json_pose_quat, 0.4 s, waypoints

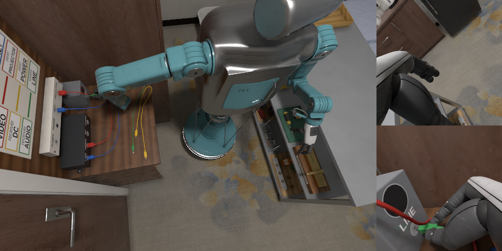R -154 -724 42, -9 -86 -50, -99 11 0, 2, tips 14 33 124, 16 54 126, 7 45 64. L 336 239 127, -6 0 -100, -100 0 6, 96, tips 15 12 123, 21 -106 124, 4 -106 125. Base. Camera 466 -368 994, -33 12 -94, 21 98 5
{"right": {"position": [-0.154, -0.724, 0.042], "rotation": [0.373, 0.579, -0.643, 0.334], "gripper": 0.002, "thumb": [0.014, 0.033, 0.124], "index": [0.016, 0.054, 0.126], "middle": [0.007, 0.045, 0.064]}, "left": {"position": [0.336, 0.239, 0.127], "rotation": [0.021, 0.707, -0.707, -0.019], "gripper": 0.096, "thumb": [0.015, 0.012, 0.123], "index": [0.021, -0.106, 0.124], "middle": [0.004, -0.106, 0.125]}, "base": [0.000, 0.000, 0.000]}

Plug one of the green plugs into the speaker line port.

{"right": {"position": [-0.153, -0.731, 0.043], "rotation": [0.363, 0.560, -0.659, 0.346], "gripper": 0.000, "thumb": [0.020, 0.071, 0.106], "index": [0.024, 0.016, 0.103], "middle": [0.007, 0.045, 0.063]}}
